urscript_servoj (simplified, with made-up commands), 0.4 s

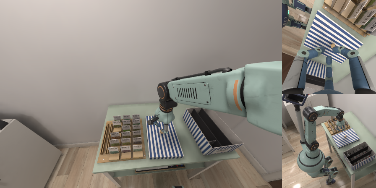R joints -12 -4 119 -4 55 14, 338 64 151, -1 -3 -100, 100 0 -1, 24, tips 0 -20 146, 17 10 146, -17 10 147. Torso joints 189. Base. Camera 62 203 622, 77 -6 -64, -8 -100 0
servoj([-0.2062, -0.0625, 2.0795, -0.0742, 0.9576, 0.2462])
rq_move(212)
set_thumb([0.000, -0.020, 0.146])
set_index([0.017, 0.010, 0.146])
set_middle([-0.017, 0.010, 0.147])
set_torso([0.189])
set_base([0.000, 0.000, 0.0000])

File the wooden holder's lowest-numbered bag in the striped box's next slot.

servoj([-0.4484, 0.0938, 1.9336, -0.0998, 0.9466, 0.5083])
rq_move(211)
set_thumb([0.000, -0.021, 0.147])
